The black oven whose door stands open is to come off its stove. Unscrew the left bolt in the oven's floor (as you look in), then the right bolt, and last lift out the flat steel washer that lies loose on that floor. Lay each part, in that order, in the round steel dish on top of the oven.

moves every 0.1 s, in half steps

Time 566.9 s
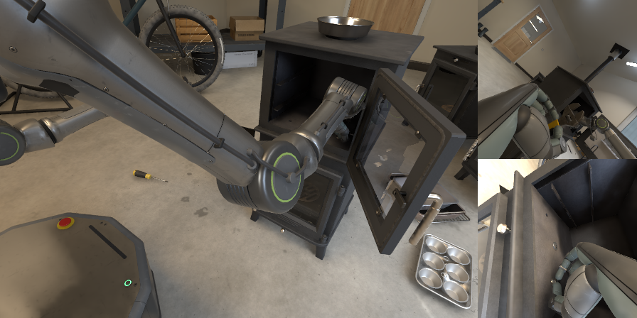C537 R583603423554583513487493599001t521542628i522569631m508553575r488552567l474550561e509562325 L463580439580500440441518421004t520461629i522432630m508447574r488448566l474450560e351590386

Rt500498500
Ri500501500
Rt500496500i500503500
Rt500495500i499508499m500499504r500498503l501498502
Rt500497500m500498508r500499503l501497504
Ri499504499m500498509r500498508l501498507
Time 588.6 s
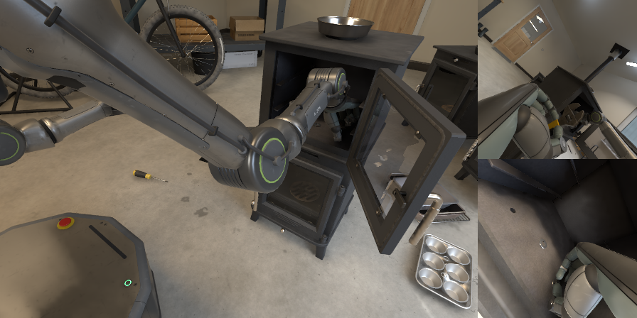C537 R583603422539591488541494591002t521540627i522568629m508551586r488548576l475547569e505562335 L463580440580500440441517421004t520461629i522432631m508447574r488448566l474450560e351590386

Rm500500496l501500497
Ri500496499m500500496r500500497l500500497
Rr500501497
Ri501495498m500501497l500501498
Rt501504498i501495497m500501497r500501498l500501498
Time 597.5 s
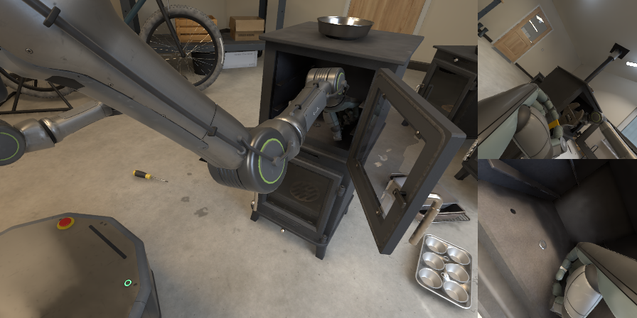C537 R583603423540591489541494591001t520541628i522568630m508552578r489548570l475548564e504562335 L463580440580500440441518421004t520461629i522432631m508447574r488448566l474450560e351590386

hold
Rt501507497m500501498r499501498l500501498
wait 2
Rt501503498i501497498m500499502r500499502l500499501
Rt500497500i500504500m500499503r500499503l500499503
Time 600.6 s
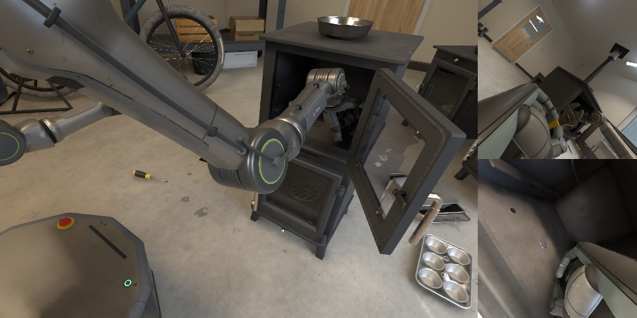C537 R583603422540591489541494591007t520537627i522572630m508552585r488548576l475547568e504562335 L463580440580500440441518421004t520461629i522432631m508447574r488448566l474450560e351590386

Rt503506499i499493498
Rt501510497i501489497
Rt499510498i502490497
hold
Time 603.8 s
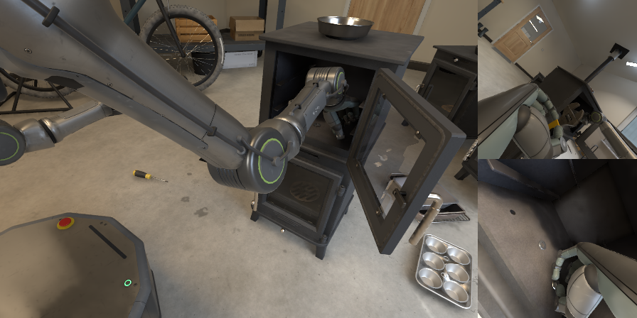C537 R583603423540591489541493591000t512543629i530563630m508552585r488548576l475547568e504562335 L463580439580500440441518421004t520461629i522432631m508447574r488448566l474450560e351590386

Rt495499499i503504501
Rt496498499
Rt501495500i500506501
Rt507495500i494507501
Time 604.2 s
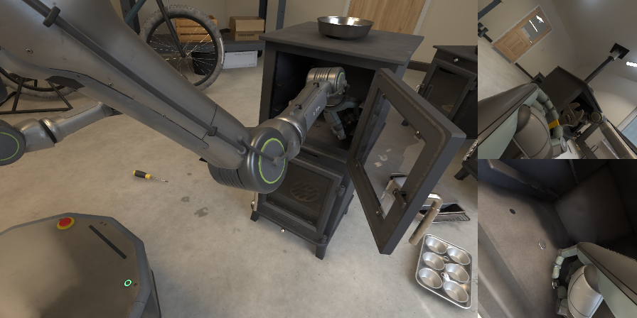C537 R583603422540591489541494591001t510540628i531567630m508552585r488548576l475547568e504562335 L463580439580500440441518421004t520461629i522432631m508447574r488448566l474450560e351590386

Rt511496500i490506501
Rt510498499i491503500
Rt507501499i496498499
Rt503507498i500493498
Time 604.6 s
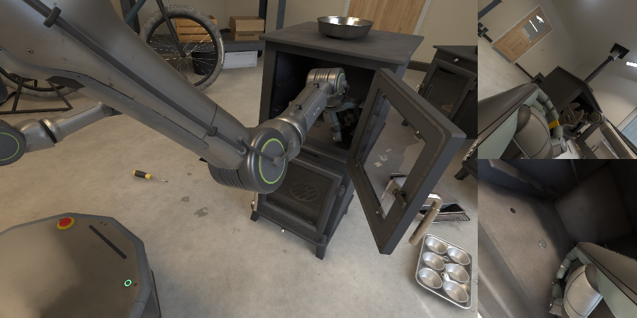C537 R583603422540591489541494591005t521538627i522570630m508552584r488548576l475547568e504562335 L463580439580500440441518421004t520461629i522432631m508447574r488448566l474450560e351590386

Rt501511497i501489497
Rt498509498i501490497
Rt498509497
Ri502491496
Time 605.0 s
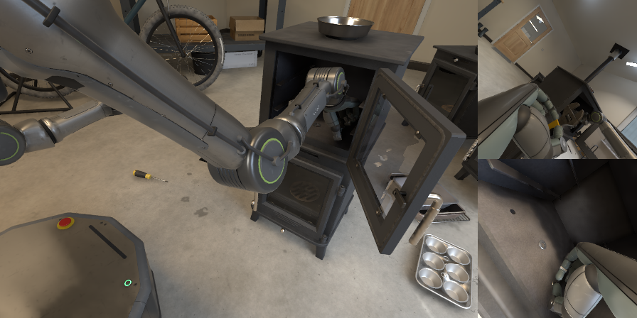C537 R583603423540591489541494591001t521541628i522567631m508552584r488548576l475547568e504562335 L463580439580500440441518421004t520461629i522432631m508447574r488448566l474450560e351590386

Rt498510496i503491496
Rt497510496
Rt496511496i503490496
Rt497512496
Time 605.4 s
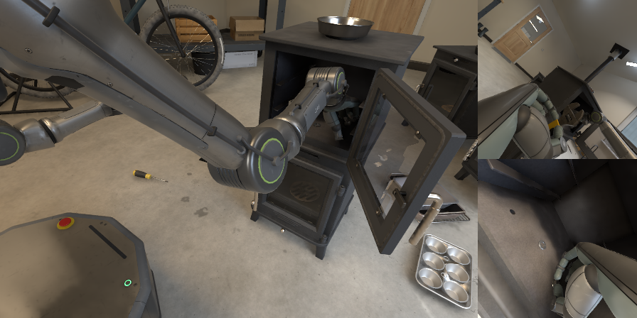C537 R583603423540591489541493591000t517541629i526566631m508552585r488548576l475547568e504562335 L463580439580500440441518421004t520461629i522432631m508447574r488448566l474450560e351590386

Rt498512496i501490496
hold
Rt496503499i503499500
Rt495500499i504502500
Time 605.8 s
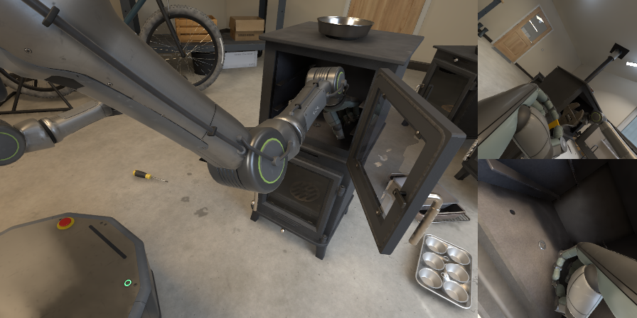C537 R583603423540591489541493591000t512543629i530564630m508552585r488548576l475547568e504562335 L463580439580500440441518421004t520461629i522432631m508447574r488448566l474450560e351590386

Rt494499499i504503500
Rt499497499i502505500
Rt505495500i497506501
Rt511495500i492507501
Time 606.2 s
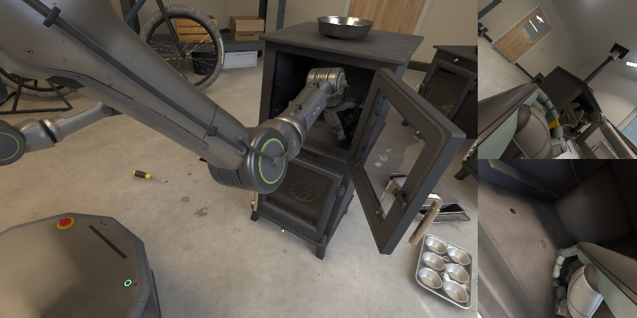C537 R583603422540591489541494591003t512540628i530569630m508552585r488548576l475547568e504562335 L463580439580500440441518421004t520461629i522432631m508447574r488448566l474450560e351590386

Rt512496500i490505501
Rt508499499i493500500
Rt504505498i498494498
Rt501510497i501490497
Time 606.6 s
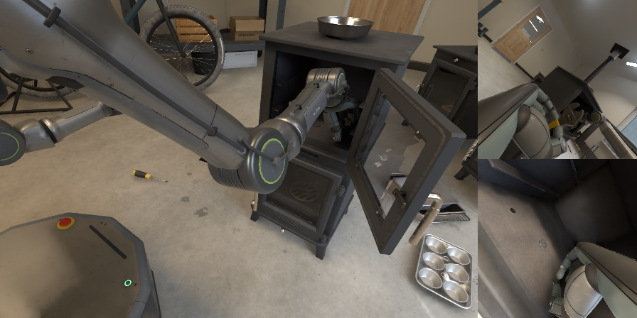C537 R583603422540591489541494591002t522540627i522569629m508552584r488548576l475547568e504562335 L463580439580500440441518421004t520461629i522432631m508447574r488448566l474450560e351590386

Rt501511497i502490497
Rt498509498
Ri502491497
Rt497509496i502491496
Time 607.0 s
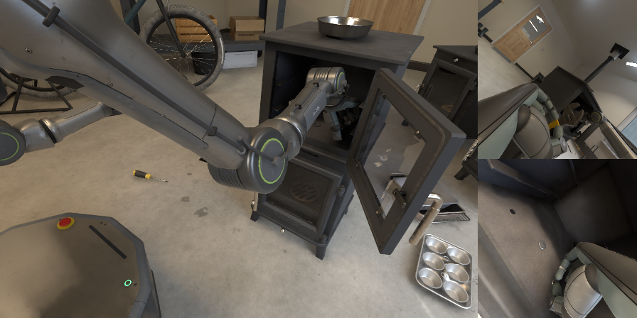C537 R583603423540591489541493591001t521541628i523567631m508552585r488548576l475547568e504562335 L463580439580500440441518421004t520461629i522432631m508447574r488448566l474450560e351590386

Rt496510496
Ri502491496
Rt496511496i502491496
Rt497512496
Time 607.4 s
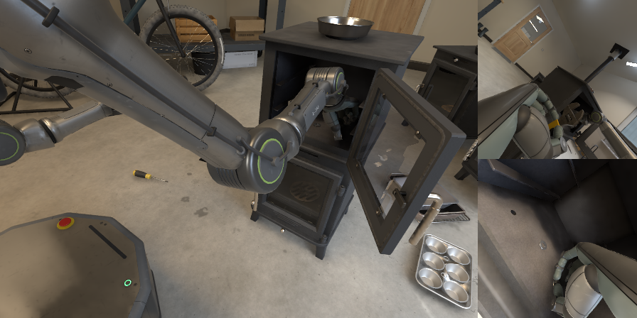C537 R582603423540591489541494591000t517541629i528565630m508552585r488548576l475547568e504562335 L463580440580500440441518421004t520461629i522432631m508447574r488448566l474450560e351590386

Rt497512496i500491496 Lt505476486
hold
Rt494502499i503501501
Rt494500499i504505502
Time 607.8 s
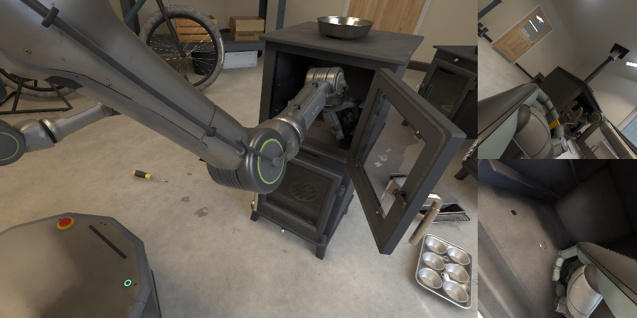C537 R582603422540591489541494591000t511543629i530562629m508552585r488548576l475547568e504562335 L463580439580500440441518421004t522462629i522433630m508447574r488448566l474450560e351590386

Rt496498499i504506502
Rt502495499i499507501
Rt508495500i493507501
Rt512496500i490506501
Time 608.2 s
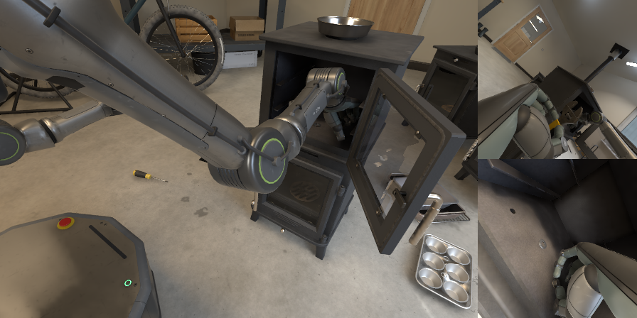C537 R583603422540591489541494591005t514539628i527570630m508552585r488548576l475547568e504562335 L463580440580500440441518421004t522462629i522433630m508447574r488448566l474450560e351590386

Rt510498500i492502500
Rt506502499i497497499
Rt502508498i500492498
Rt501511497i502489497
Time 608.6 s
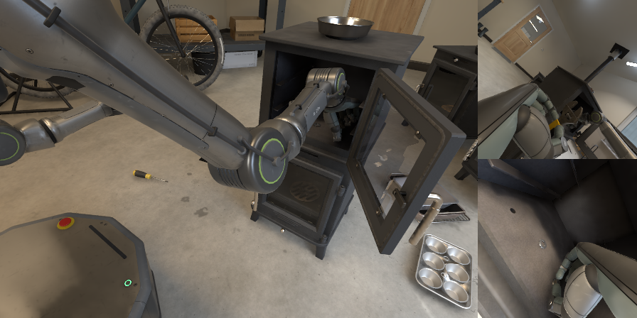C537 R583603422540591489541494591002t522541627i522568630m508552584r488548576l475547568e504562335 L463580439580500440441518421004t522462629i522433630m508447574r488448566l474450560e351590386

Rt498510497
Ri501491496
Ri501491495
Rt498509496i502491495
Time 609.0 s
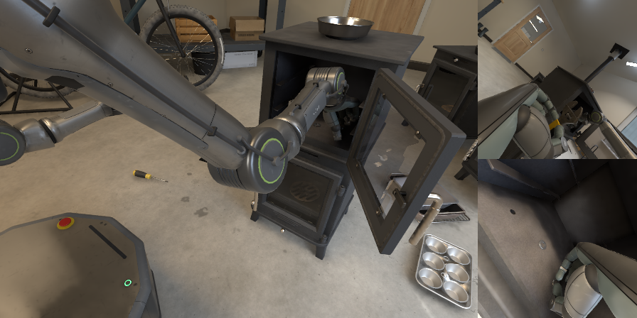C537 R583603423540591489541494591000t520541628i522567630m508552584r488548576l475547568e504562335 L463580439580500440441518421004t522462629i522433630m508447574r488448566l474450560e351590386

Rt497510496i503491496
Ri503491496
Rt497511496i502491496
Ri501491496
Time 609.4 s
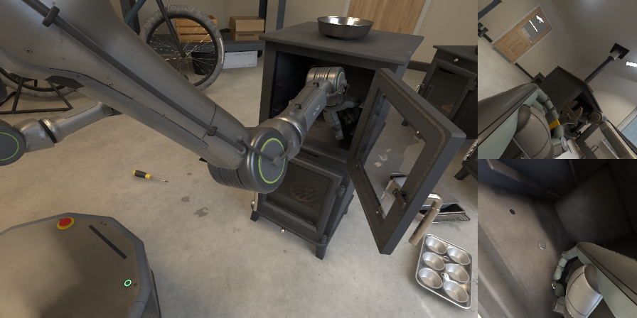C537 R583603423540591489541494591000t515542628i527565630m508552585r488548576l475547568e504562335 L463580439580500440441518421004t522462629i522433630m508447574r488448566l474450560e351590386

Rt499512496i500491496 Lt502476486
Rt495502500i503499500
Rt494500499i504502500
Rt496498500i504503501
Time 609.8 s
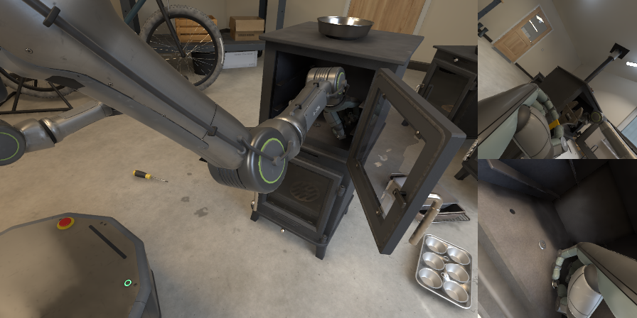C537 R583603423540591489541494591000t509544628i531564629m508552585r488548576l475547568e504562335 L463580440580500440441518421004t522462629i522433630m508447574r488448566l474450560e351590386

Rt500496500i501505501
Rt506495500i495507501
Rt511495500i490507501
Rt512497500i491504501
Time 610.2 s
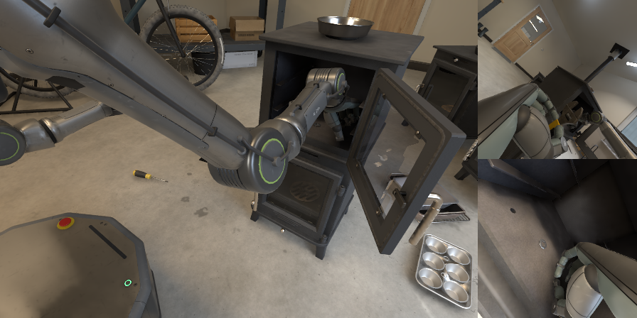C537 R583603422540591489541494591006t517538628i525572630m508552585r488548576l475547568e504562335 L463580440580500440441518421004t522462629i522433630m508447574r488448566l474450560e351590386

Rt508500499i495499499
Rt503506498i499493498
Rt501510497i501489497
Rt498510497i501490497
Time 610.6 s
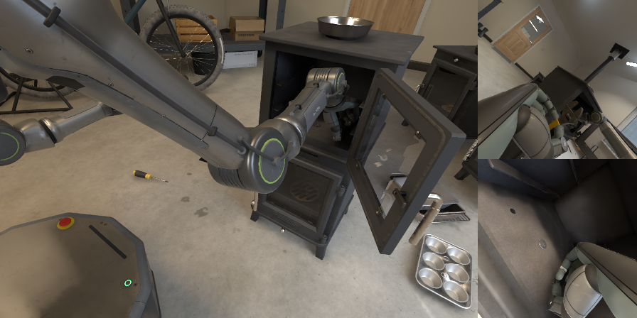C537 R583603423540591489541494591002t522540628i522568630m508552584r488548576l475547568e504562335 L463580439580500440441518421004t522462629i522433630m508447574r488448566l474450560e351590386

hold
Ri502491496
Rt498510496i503491496
Rt496510496
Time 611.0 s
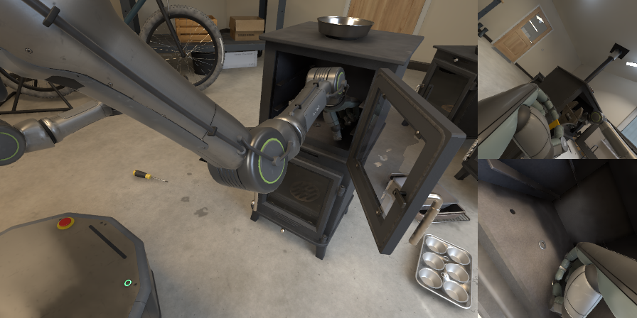C537 R583603423540591489541494591001t520541628i524567630m508552585r488548576l475547568e504562335 L463580439580500440441518421004t522462629i522433630m508447574r488448566l474450560e351590386

Rt496511496i503490496
Rt497512496i502490496
Rt498512496i501490496
Rt499512496
